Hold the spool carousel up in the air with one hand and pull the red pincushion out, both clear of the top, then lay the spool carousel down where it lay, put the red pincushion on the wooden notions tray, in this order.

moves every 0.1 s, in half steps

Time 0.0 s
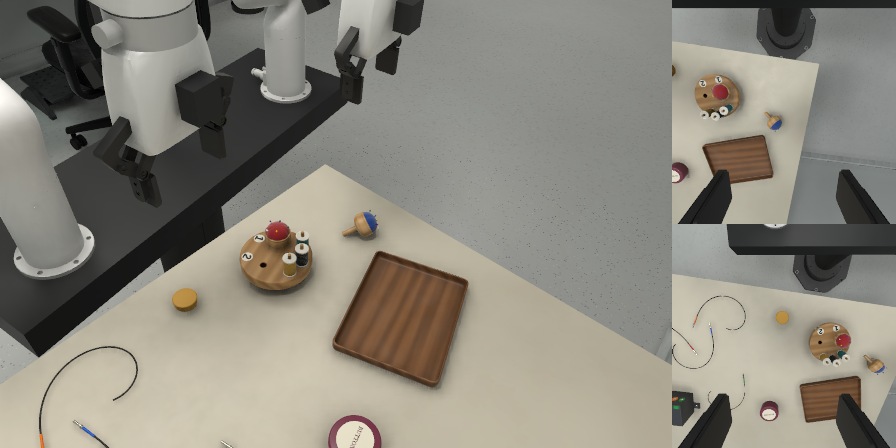C545 R466591359500600500554500584089e362550358 L519592412500600500554500584089e490533515

hold
R500504500503500499500
R503510499506498497500
R507522500513498494500
R512532500518496489491
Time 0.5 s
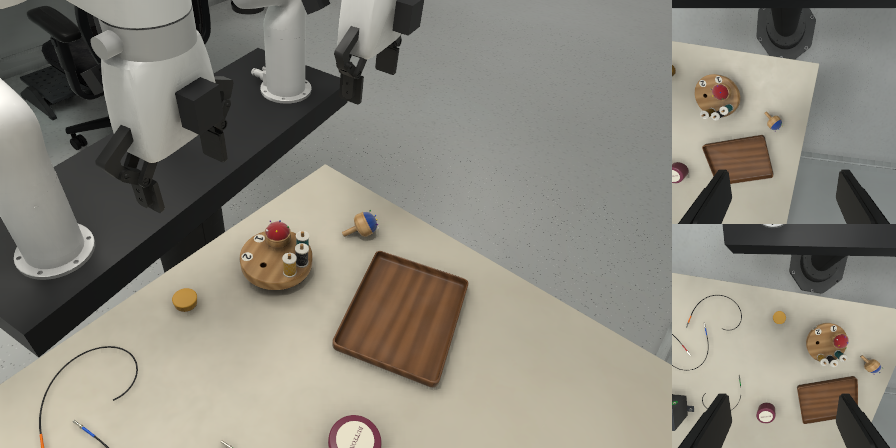C545 R466592359502600504554495584089e361551356 L519592412500600500554500584089e490533515

R513544501523494488500
R514552499530492485484
R517558498533492482500
R517558498533494482491
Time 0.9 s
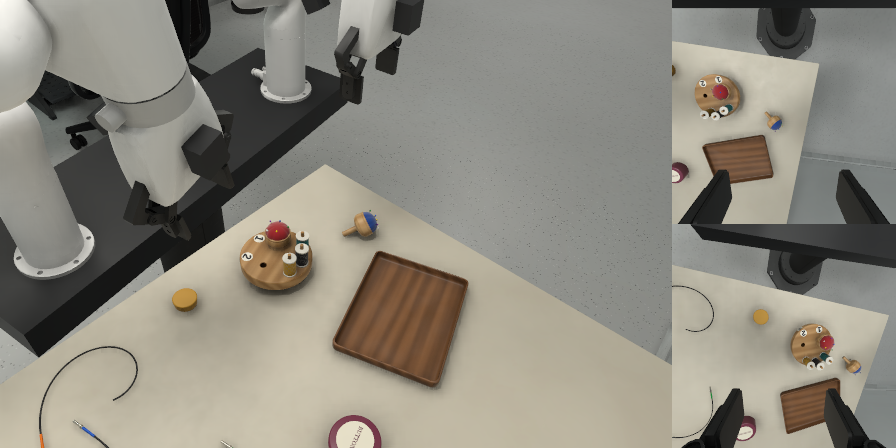C545 R469602359511597523548475584072e358559350 L519592412500600500554500584089e490533515

R519558499533494482500
R519558499533492482490
R517558498533492482500e489574463
R516556500533492482490
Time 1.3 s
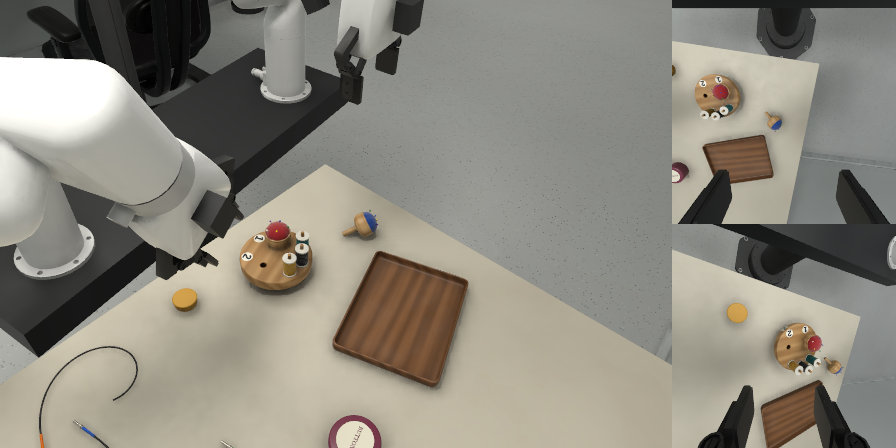C545 R473614358519587545540451578055e356572343 L519592412500600500554500584089e490533515

R516556500533494482500
R517558498533494482491
R517562503531494483500
R516568505530494485495e503582479
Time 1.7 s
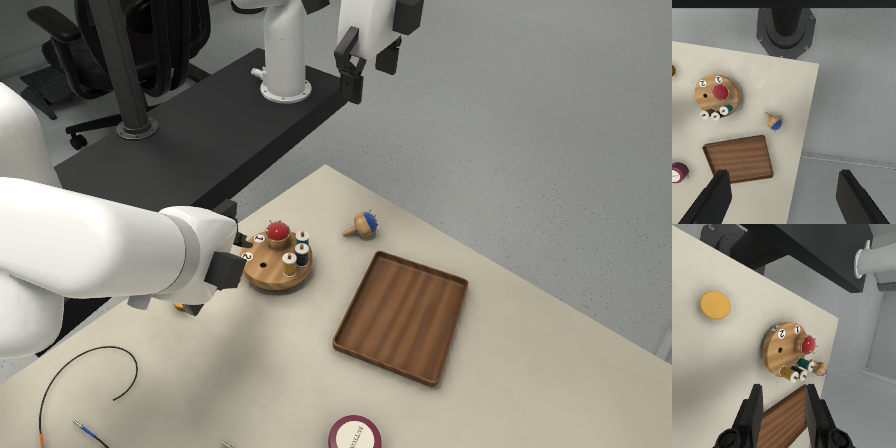C545 R476625359526572564529431566039e355587337 L519592412500600500554500584089e490533515

R515568506524496486500e503588483
R513566510520496489500e505598487
R510552510514496492500e506584494
R506538506510498494500
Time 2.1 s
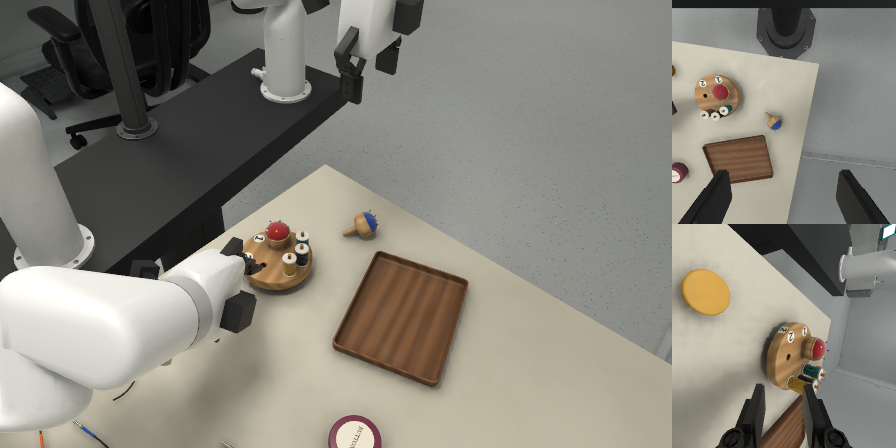C545 R479638361529559575521420555035e356604335 L519592412500600500554500584089e490533515

R503520502
R501510503503500499500
hold
hold
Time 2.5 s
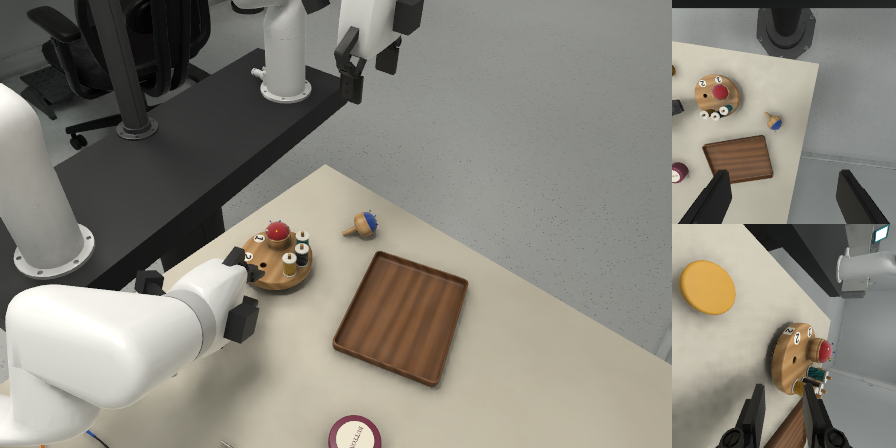C545 R479641361529557577520418553035e357608335 L519592412500600500554500584089e490533515

hold
R501504503
R503510506
R505518512
R507524516
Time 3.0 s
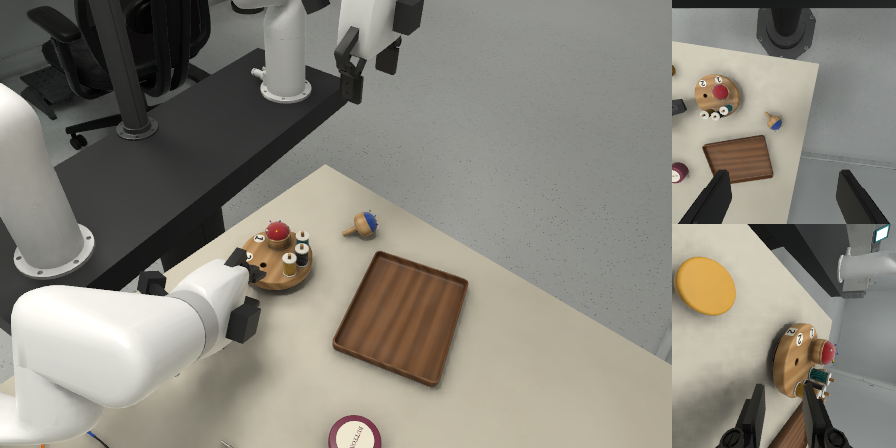C545 R480642362529557577520418553035e357608335 L519592412500600500554500584089e490533515

R509526521
R510526527
R512518528 L496502500498496499500
R509512528 L489504498495492497500
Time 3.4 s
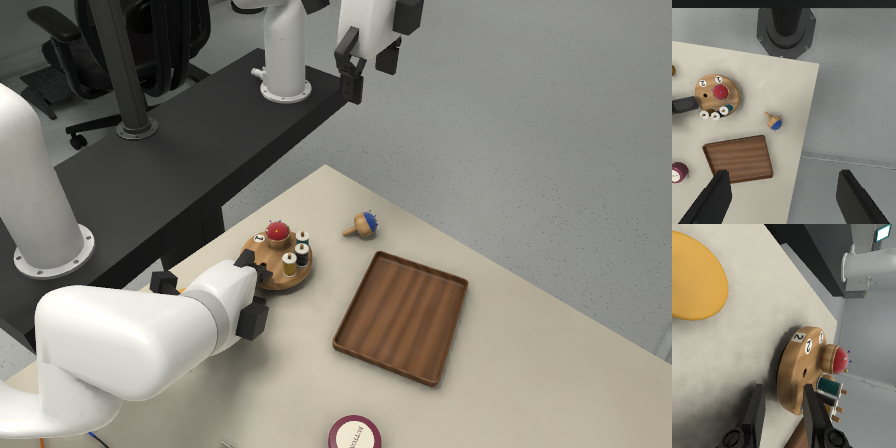C545 R482647367529557577520418553035e358610334 L519592412500600500554500584089e490533515

R509504524 L479508497491486495500
R507502520 L470510492487480495494
R507492516503500499500 L461514491483472493500
R505486512506500497500 L458516489482468492489
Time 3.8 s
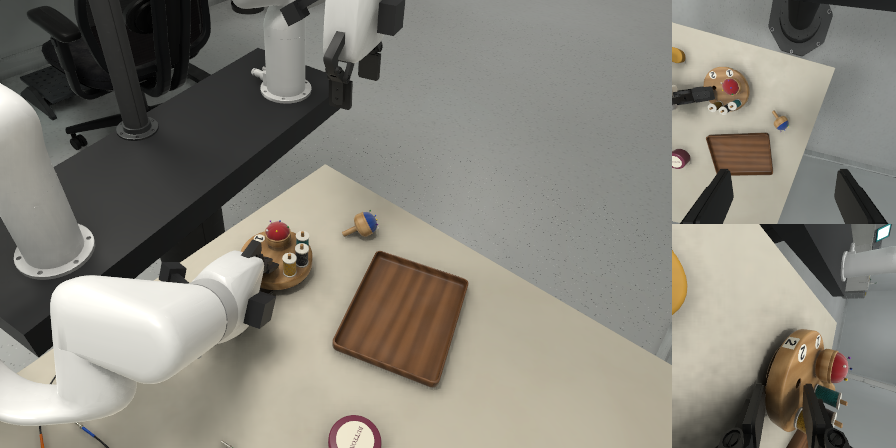C545 R483647371529557577520418553035e359610334 L513594411504600492542505591084e487531520

R503476506510500494500 L455516490480466491500
R501472505512500495497 L453518489480466491494
R502470508512500495500 L455516490478466490500
R504474509512500495496 L453516489478468490494
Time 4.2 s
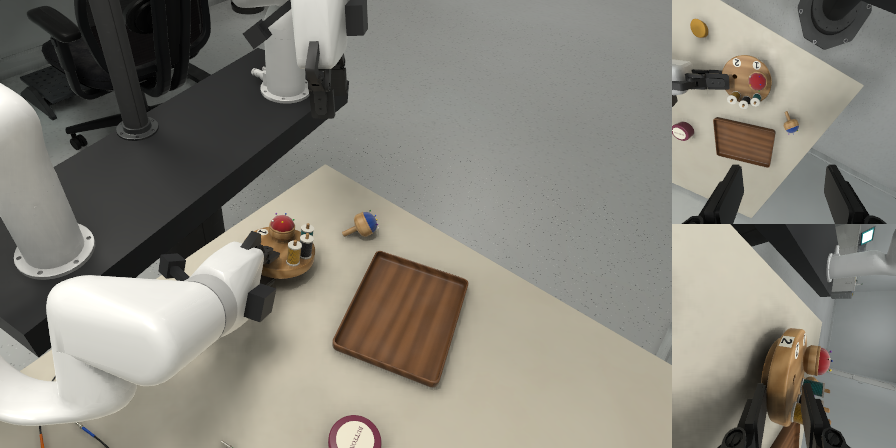C545 R484642372531550581518413547032e359612334 L504597409514597481520516597072e482530526

R506480513511500497500 L454518492480468491500
R505488515508500498500 L455520490480466491494
R505496515505500499500 L455528486480466491500
R505500512504500498500 L454536480480470491496
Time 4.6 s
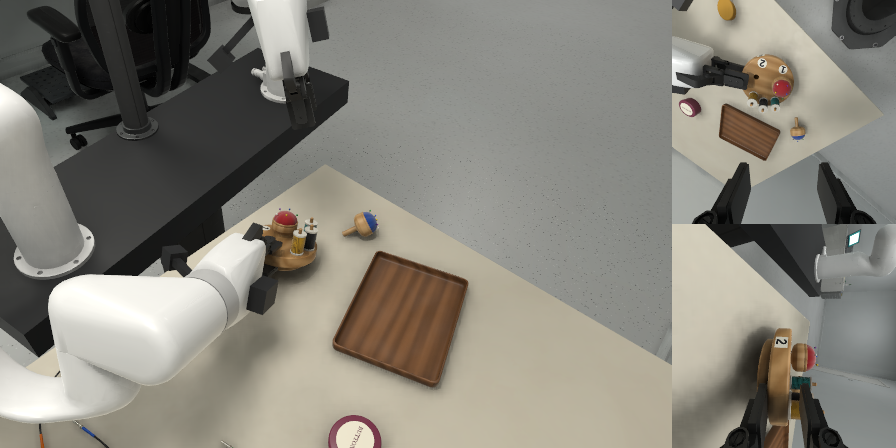C545 R485640375532545584516411542029e359615334 L495601407525593473499528596061e480529529

R504502509 L459544479483474493500
L465544480488478493500
R501502503 L473534482491484495500
L482526487493490496500
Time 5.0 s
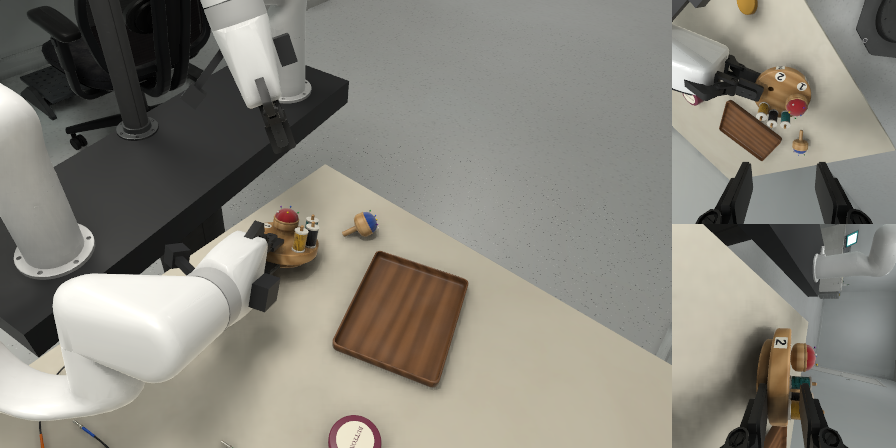C545 R485640376532544584515410541029e359615334 L488609403534589469486537592058e480530524

L492514493
L497504498
hold
R500498500500500500471
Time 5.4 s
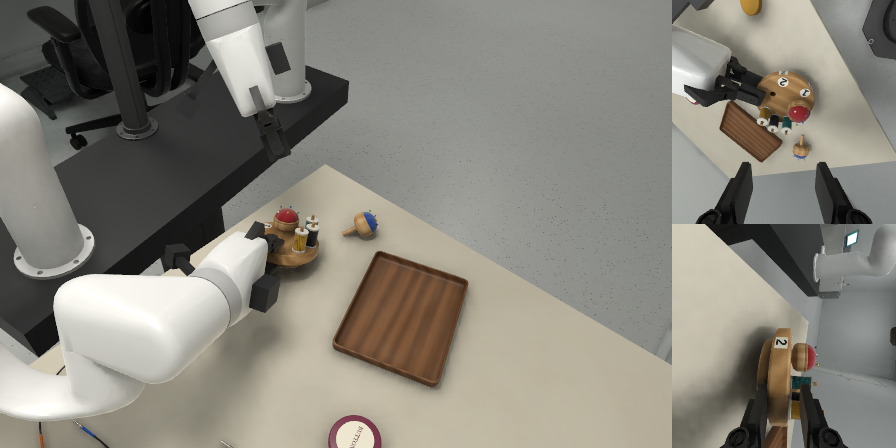C545 R485640376532544584515410541029e359615334 L487611402535588468485539591058e481531522

hold
hold
R500500500 L500500500
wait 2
R500494500
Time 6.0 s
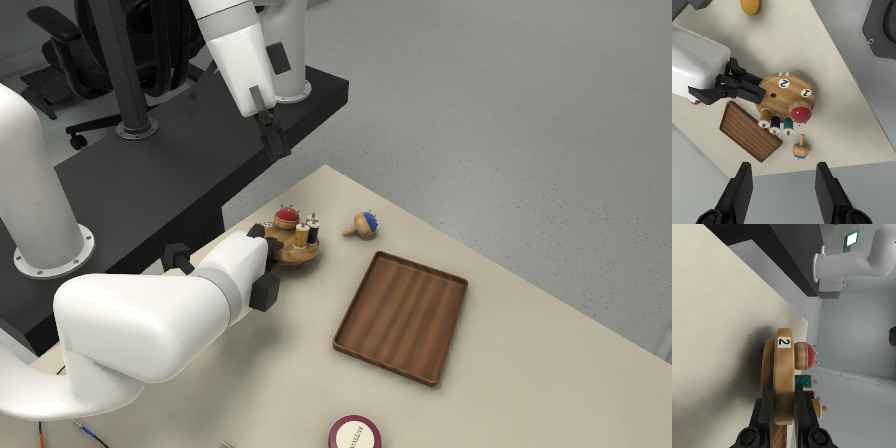C545 R485640376532544584515410541018e359615334 L487611402535588468485539591058e481531523

R500486500
R500470500
R500458500
R500446500
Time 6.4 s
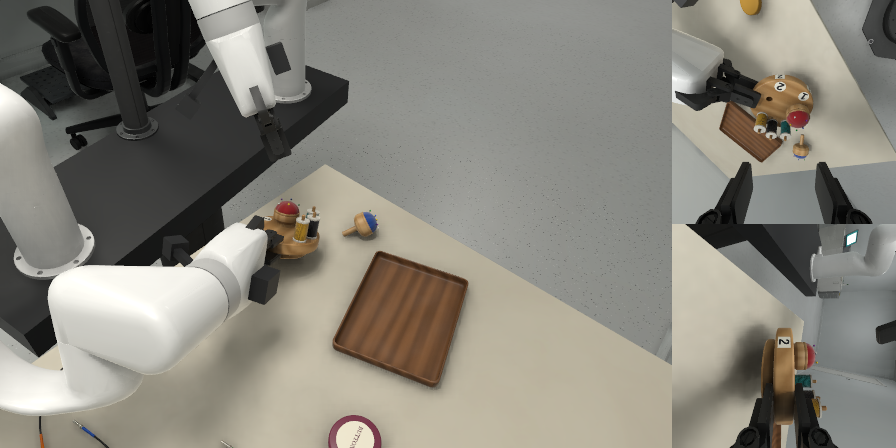C545 R485635376532544584516410541018e359614334 L487611402535588468485539591058e481531523

R499442502
R499442502
R500450500
R501464498503500499500
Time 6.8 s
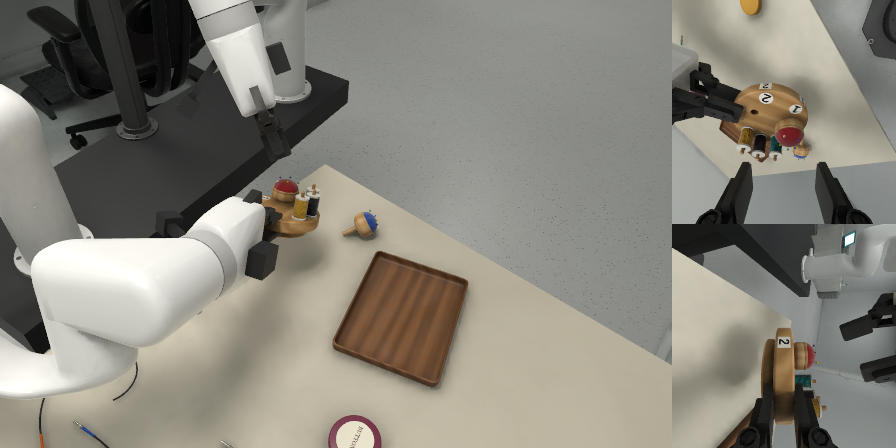C545 R485624376532544584516410542018e360610333 L487611402535588468485539591058e481531523

R501476498
hold
hold
R500500500
hold
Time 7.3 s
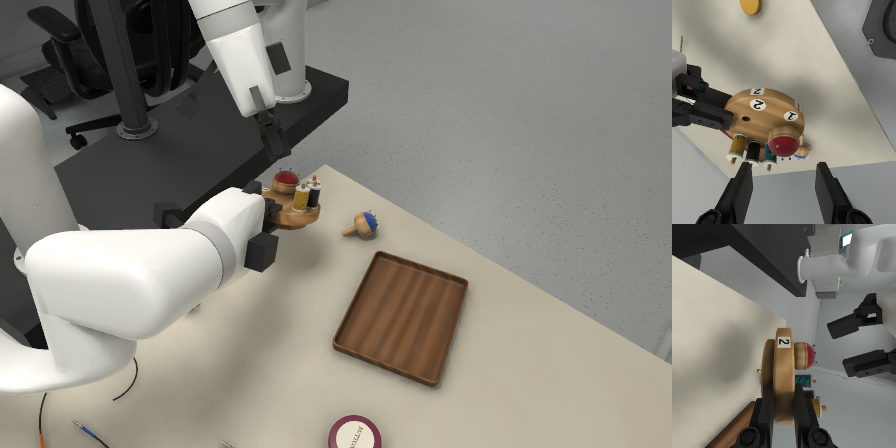C545 R485621376532544584516410541018e360610333 L487611402535588468485539591058e481531523

hold
L501506498
L501514494
L506528490
L508534486500498500500
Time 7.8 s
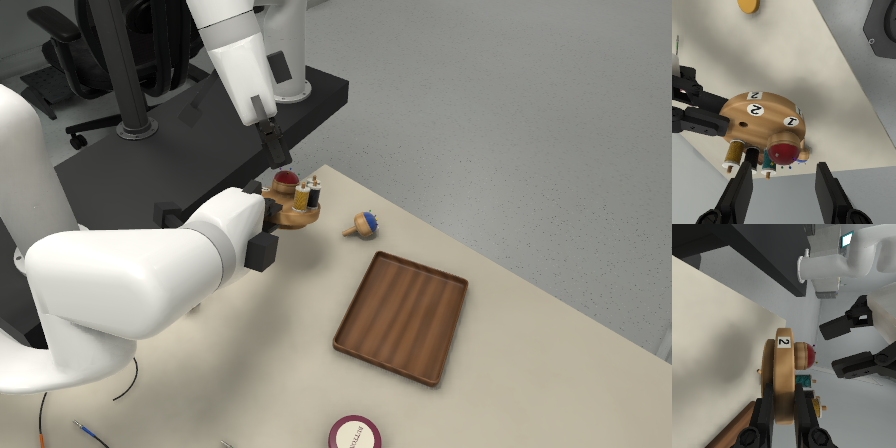C545 R485621376532544584516410541018e360610333 L488615400535588468485539591058e481531521

L511540485
L511540485
L510532487
L508520491
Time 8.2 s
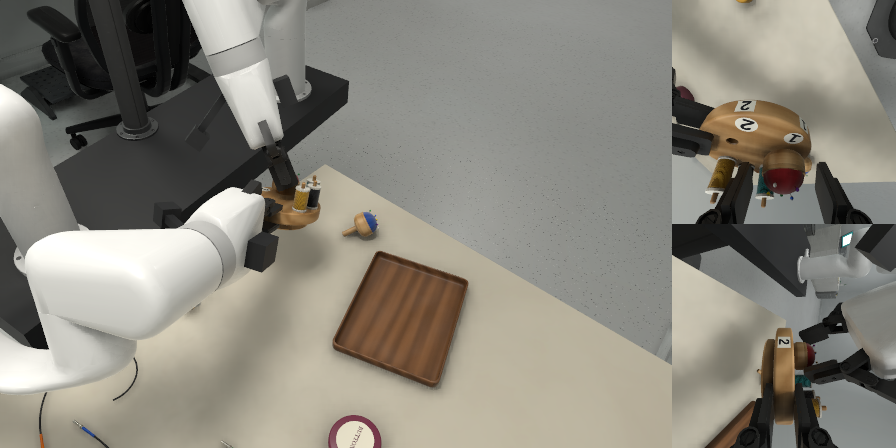C545 R485621376532544584516410541018e360610333 L490622398536588469484539591058e483533515

hold
hold
L500500500
L500500500500500500477
hold
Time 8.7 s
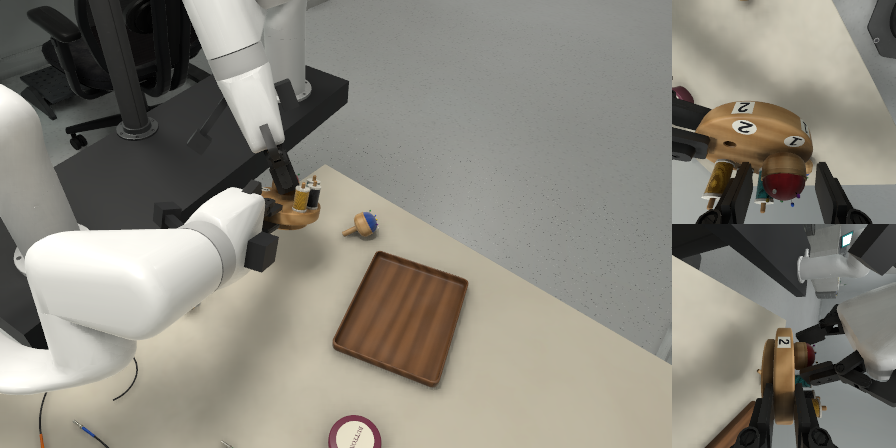C545 R485621376532544584516410541018e360610333 L490622397536588469484539591056e483533515

hold
hold
hold
hold
L500500500500500500495
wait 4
L500498500
L501494503503500499500
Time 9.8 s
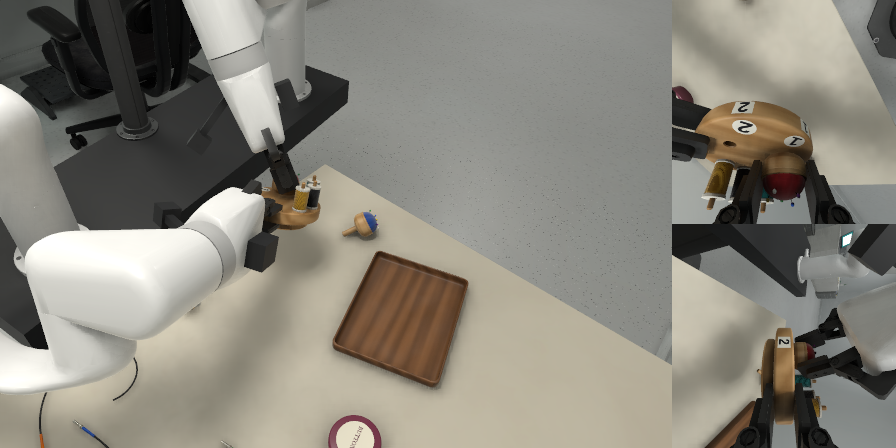C545 R485621376532544584515410541018e360610333 L490622397536588469484539591039e483533514

L501488503
L502486504503500499500
L502486504
L501484505
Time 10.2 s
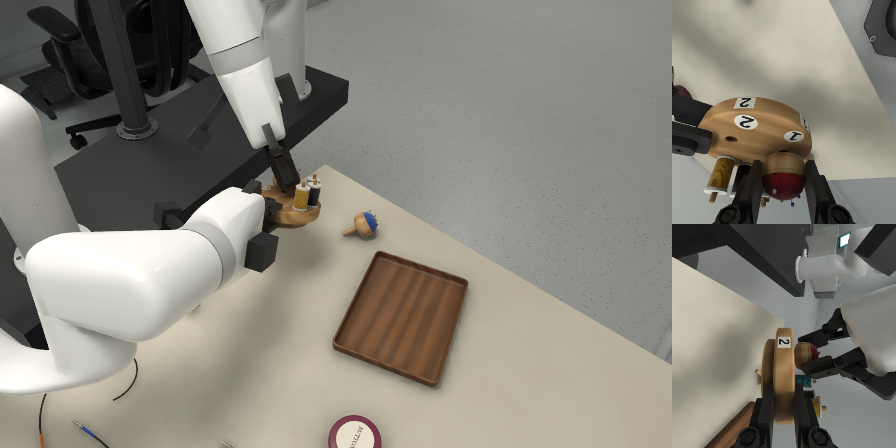C545 R485621376532543585515409540018e360610333 L490620398536589470484537592039e483533515

L501486505
L501486505
L501490505
L501488505
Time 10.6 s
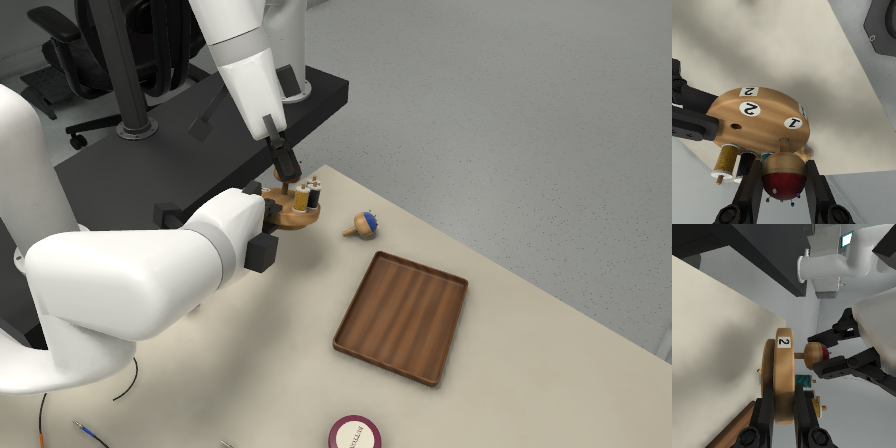C545 R485621376532544584516410541018e360610333 L491618399536588470484537591039e483532517

L501490505
L501490505
L501492505
hold
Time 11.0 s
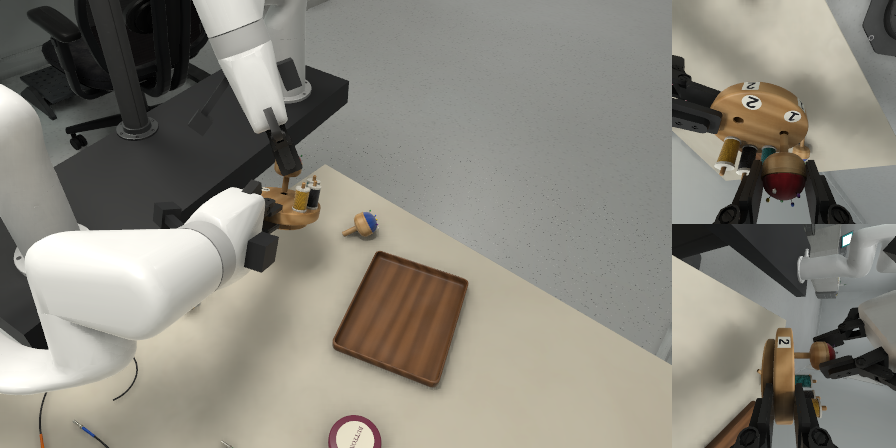C545 R485621376532544584516410541018e360610333 L491616400536588470484537591039e482532519

hold
hold
R498506499 L502496501500500500490
R499516497 L503492502
R499532495 L510488499500500504500
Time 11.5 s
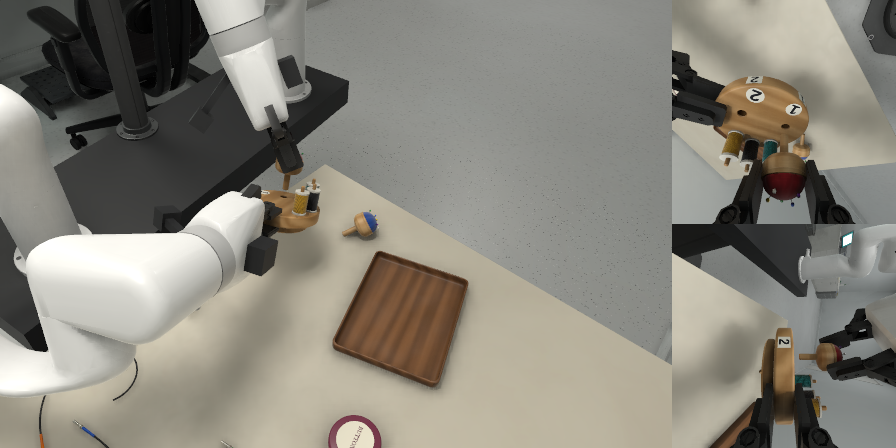C545 R485623376532544584515410541018e360610333 L492615401536588470484537592039e482531519

R499544495 L519490495499498509500
R498556492 L531496486498494515500
R497558494 L538502478499492522500
R498552492 L543512470499490525500
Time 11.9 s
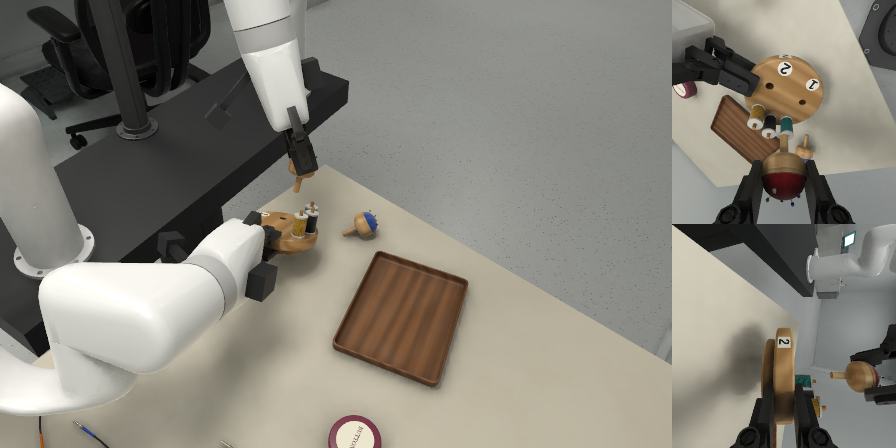C545 R485634375532543584515410541018e359613334 L498614397527592471476535591039e484532518

R499540495 L548514465498490527500
R499528497 L546516464497492529500
R498518499500500500510 L551516465496490528500
R500508500500500500505 L549514464496490528500
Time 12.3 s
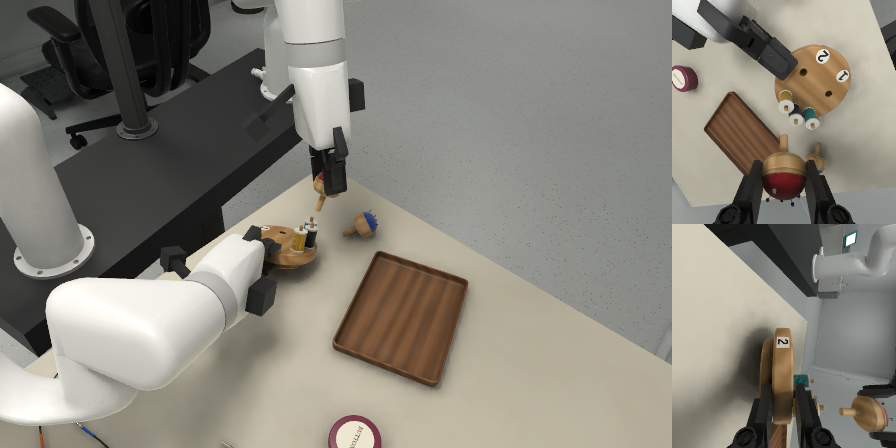C545 R484639374532543584515410541026e359615335 L507617390511595471464531588039e490535511

R500504500500500500506 L547516463497490529500
R500500500 L549514464497490529500
R498502499497500501507 L549516464497490529500
R499504497495500501500 L546516464496492528500
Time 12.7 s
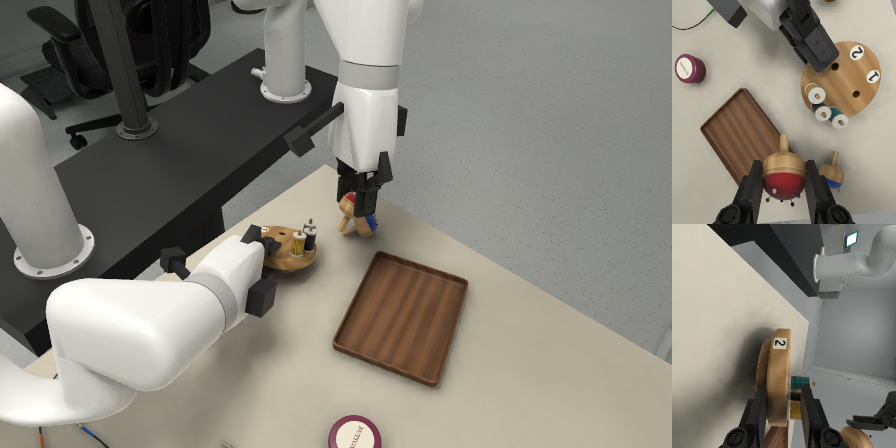C545 R484640374532544584516410542031e359615335 L517620383495595470453525585039e497540504

R499508495494500503504 L547514463497492526500
R498512492492500502500 L549514464498490527500
R496518491491500504500 L549514464497490529500
R496522491488500505500 L547514463497490529500
